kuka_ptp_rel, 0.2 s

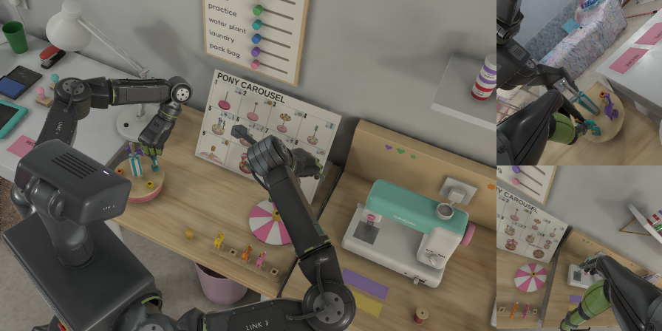R joints 109 38 -75 106 -103 98 -115, 484 -129 360, 0 0 -100, 100 0 0, 96, tips 15 -12 123, 21 106 124, 4 106 125, -13 107 122, -28 104 102. L joints 91 48 -106 72 115 -111 -147, 421 355 91, -6 3 -100, 99 14 -5, 0, tips 15 -37 124, 16 -53 126, 7 -44 66, -10 -41 59, -22 -40 53. Torso joints 356. Base. Camera -104 -564 1329, 45 43 -78, 72 -69 3

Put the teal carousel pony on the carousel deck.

L: PTP_REL {A1 -0.22, A2 0.05, A3 0.02, A4 0.04, A5 -0.12, A6 0.18, A7 -0.06}
